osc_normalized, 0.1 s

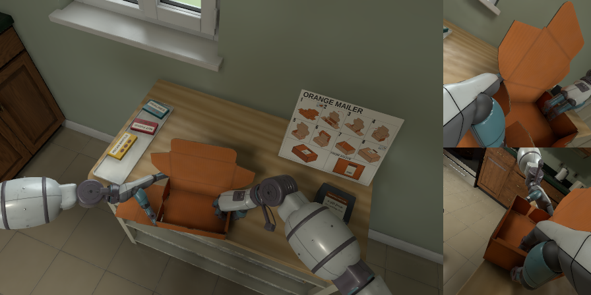R 615 -105 852, 0 0 -100, -9 100 0, 6, tips 21 51 152, 30 76 153, 6 79 152. L 577 103 867, -13 -91 -38, -99 11 7, 119, tips -13 7 146, 27 -160 130, 6 -161 131. Base. Camera 224 -156 1823, 55 15 -82, 34 -94 6

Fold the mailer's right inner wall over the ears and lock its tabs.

[0.000, 0.000, 0.000, 0.000, 0.000, 0.000, 0.90, 0.000, 0.000, 0.000, 0.000, 0.000, 0.000, 0.000, 0.000, 0.000, 0.000, 0.000, 0.000, 0.000, 0.000, 0.000, -1.00, 0.000, 0.000, 0.000, 0.000, 0.000, 0.000, 0.000, 0.000, 0.000, 0.000, 0.000, 0.000]
